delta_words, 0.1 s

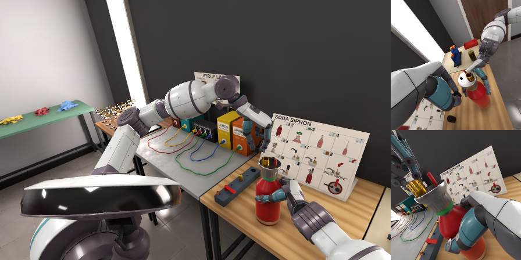R 214 588 626, -57 50 65, 75 0 66, 85, tips 22 5 153, 30 110 154, 6 111 154. L 189 426 693, 0 100 -2, -90 1 43, 2, tips 21 -43 153, 24 -75 155, 9 -56 79. Base. Camera 1577, -5 43 90, 99 11 0

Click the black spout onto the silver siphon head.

R right 0 tipaway 0 close 15t501531498i499480499m500488499 L right 19 up 14 near 20 cw 10 tipright 1 close 2t503482494i503518493m500500500 B500500500
